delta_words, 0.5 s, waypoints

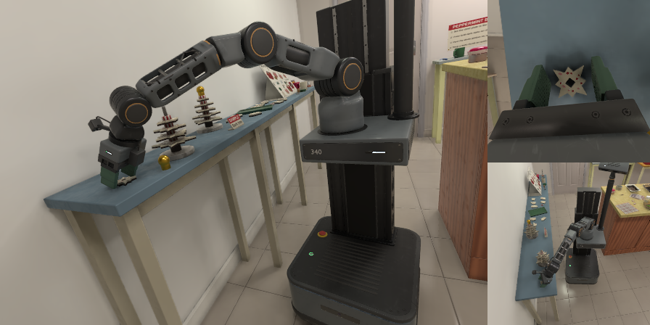R -353 161 566, -53 84 14, 26 0 97, 58. Base. Camera 1042, -6 32 95, 98 20 0

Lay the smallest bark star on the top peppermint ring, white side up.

R right 0 close 16 B500500500
